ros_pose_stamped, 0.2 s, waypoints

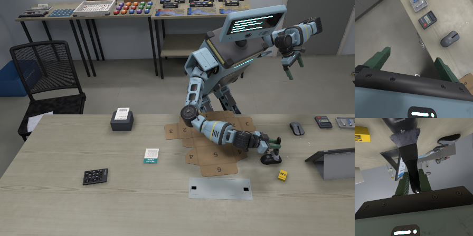R 668 -249 126, 42 83 -36, -89 45 0, 24. L 440 168 277, 41 30 -86, 16 -95 -26, 110. Base. Camera 1174 -1159 1169, -63 41 -66, 59 81 -6
right_pose: {position: {x: 0.6681, y: -0.2488, z: 0.1265}, orientation: {x: -0.433, y: 0.703, z: 0.297, w: 0.479}}
right_gripper: {position: 0.0238}
left_pose: {position: {x: 0.4401, y: 0.1676, z: 0.2770}, orientation: {x: -0.963, y: -0.051, z: -0.220, w: 0.145}}
left_gripper: {position: 0.1100}
base: {forward: 0.0000, left: 0.0000, turn_left: 0.000}

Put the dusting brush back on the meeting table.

right_pose: {position: {x: 0.6610, y: -0.2635, z: 0.1242}, orientation: {x: -0.433, y: 0.704, z: 0.296, w: 0.479}}
right_gripper: {position: 0.0003}
left_pose: {position: {x: 0.4402, y: 0.1676, z: 0.2769}, orientation: {x: -0.963, y: -0.051, z: -0.219, w: 0.146}}
base: {forward: 0.0001, left: 0.0000, turn_left: 0.000}
